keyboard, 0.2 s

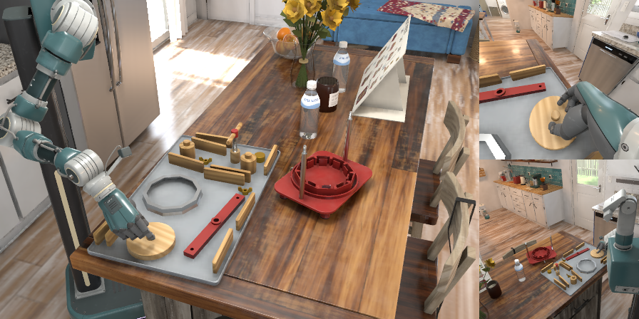R -248 849 942, 44 87 22, 43 0 -90, 25, tips 15 19 124, 15 74 126, 6 43 75, -10 40 66, -22 39 60. Base. Camera 904, -1 56 83, 100 2 0

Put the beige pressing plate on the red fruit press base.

> f10
